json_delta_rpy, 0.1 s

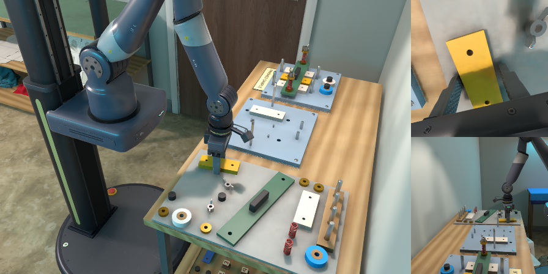R 421 -1 802, 0 0 -100, 14 -99 0, 58. Base. Camera 697 -754 1531, -31 72 -62, 92 40 1

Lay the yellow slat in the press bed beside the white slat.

{"arm": {"position": {"x": 0.9, "y": 0.2, "z": 0.6}, "grip": 0.16}}
